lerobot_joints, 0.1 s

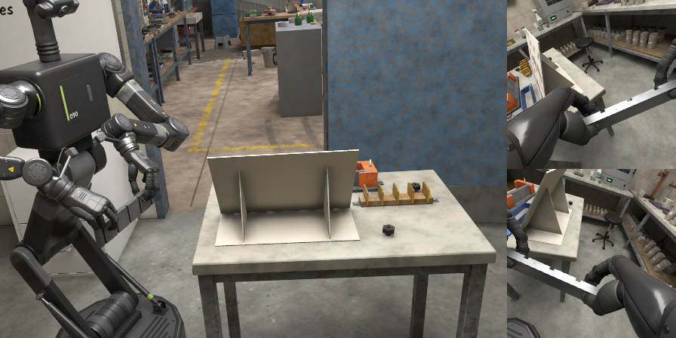R joints 55 93 -79 131 54 -31 60, 345 -303 151, 0 34 -94, 100 1 0, 9, tips 17 33 124, 27 56 126, 9 57 125, -10 43 56, -22 42 51. L joints 45 3 -74 114 11 -98 91, 342 -137 150, 0 -34 -94, -100 -2 0, 9, tips 15 -34 124, 23 -58 125, 6 -59 125, -10 -43 56, -22 -42 51. Torso joints 375. Base. Camera 1138 -1176 765, -36 84 -40, 93 36 -7
{"right_j1.pos": 54.6, "right_j2.pos": 93.1, "right_j3.pos": -79.4, "right_j4.pos": 130.8, "right_j5.pos": 54.4, "right_j6.pos": -31.5, "right_j7.pos": 60.1, "right_grip.pos": 9, "right_thumb_x.pos": 17.3, "right_thumb_y.pos": 32.6, "right_thumb_z.pos": 123.9, "right_index_x.pos": 26.7, "right_index_y.pos": 56.3, "right_index_z.pos": 125.6, "right_middle_x.pos": 8.8, "right_middle_y.pos": 56.6, "right_middle_z.pos": 124.8, "right_ring_x.pos": -9.8, "right_ring_y.pos": 42.9, "right_ring_z.pos": 55.7, "right_little_x.pos": -21.9, "right_little_y.pos": 42.1, "right_little_z.pos": 51.1, "left_j1.pos": 45.5, "left_j2.pos": 3.0, "left_j3.pos": -74.1, "left_j4.pos": 114.3, "left_j5.pos": 11.2, "left_j6.pos": -98.5, "left_j7.pos": 91.2, "left_grip.pos": 9, "left_thumb_x.pos": 14.9, "left_thumb_y.pos": -34.4, "left_thumb_z.pos": 123.9, "left_index_x.pos": 23.1, "left_index_y.pos": -58.1, "left_index_z.pos": 125.4, "left_middle_x.pos": 5.9, "left_middle_y.pos": -58.6, "left_middle_z.pos": 125.0, "left_ring_x.pos": -10.1, "left_ring_y.pos": -43.2, "left_ring_z.pos": 55.9, "left_little_x.pos": -21.9, "left_little_y.pos": -41.5, "left_little_z.pos": 51.4, "t1.pos": 374.8, "forward.pos": 0.0, "left.pos": 0.0, "turn_left.pos": 0.0}

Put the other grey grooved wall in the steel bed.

{"right_j1.pos": 54.7, "right_j2.pos": 93.0, "right_j3.pos": -79.2, "right_j4.pos": 130.9, "right_j5.pos": 54.9, "right_j6.pos": -31.7, "right_j7.pos": 59.7, "right_grip.pos": 0, "right_thumb_x.pos": 22.2, "right_thumb_y.pos": 66.1, "right_thumb_z.pos": 107.9, "right_index_x.pos": 19.9, "right_index_y.pos": 38.3, "right_index_z.pos": 117.4, "right_middle_x.pos": 5.6, "right_middle_y.pos": 42.6, "right_middle_z.pos": 117.4, "right_ring_x.pos": -10.0, "right_ring_y.pos": 42.6, "right_ring_z.pos": 55.8, "right_little_x.pos": -21.2, "right_little_y.pos": 41.2, "right_little_z.pos": 52.0, "left_j1.pos": 45.6, "left_j2.pos": 3.0, "left_j3.pos": -73.9, "left_j4.pos": 114.5, "left_j5.pos": 11.4, "left_j6.pos": -98.7, "left_j7.pos": 91.2, "left_grip.pos": 0, "left_thumb_x.pos": 20.6, "left_thumb_y.pos": -66.4, "left_thumb_z.pos": 108.9, "left_index_x.pos": 20.4, "left_index_y.pos": -41.0, "left_index_z.pos": 118.3, "left_middle_x.pos": 5.2, "left_middle_y.pos": -42.6, "left_middle_z.pos": 117.1, "left_ring_x.pos": -10.3, "left_ring_y.pos": -43.5, "left_ring_z.pos": 55.6, "left_little_x.pos": -21.1, "left_little_y.pos": -40.6, "left_little_z.pos": 52.2, "t1.pos": 375.1, "forward.pos": -9.9, "left.pos": 65.4, "turn_left.pos": -5.1}
